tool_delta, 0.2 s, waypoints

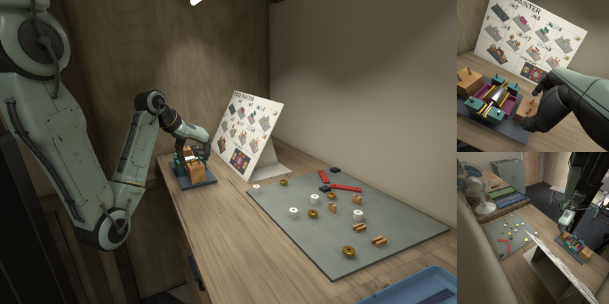R -141 347 841, -9 97 21, 93 1 37, 40, tips 20 15 149, 19 97 150, 8 52 90, -13 48 79. Base. Camera 1277, -2 37 93, 100 7 0

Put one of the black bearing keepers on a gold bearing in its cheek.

R500500500499500499501t500500500i500500500m500500500r500500500 B500500500
